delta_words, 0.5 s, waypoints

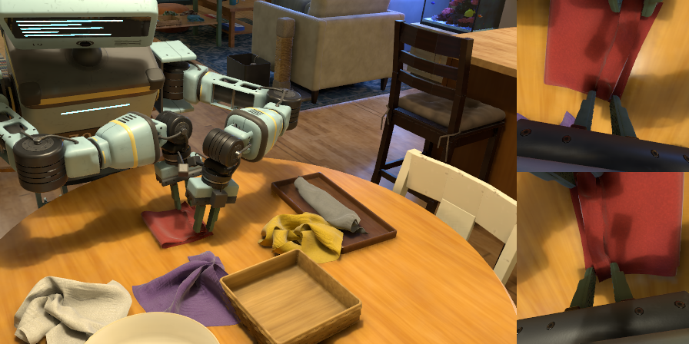R -158 689 1122, 11 99 -1, -85 9 -51, 24. L -97 686 1014, -21 98 -6, 84 21 50, 24. Base. Camera 717, 2 47 88, 100 -5 0

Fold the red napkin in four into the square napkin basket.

R right 7 down 1 away 4 tipaway 1 tipright 2 L right 6 away 4 tipaway 0 B500500500
